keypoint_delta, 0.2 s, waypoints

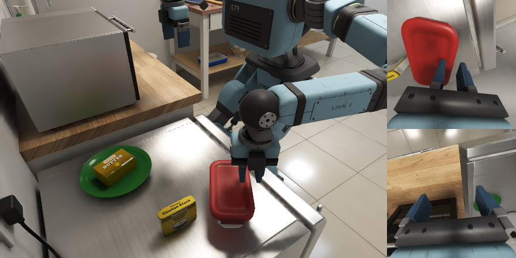R -66 260 842, 0 100 0, 52 0 -85, 94. L 117 431 395, 0 100 0, 100 0 -5, 26. Camera 1376, -2 60 80, 100 3 0

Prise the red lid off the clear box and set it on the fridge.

R500500500 L499516498
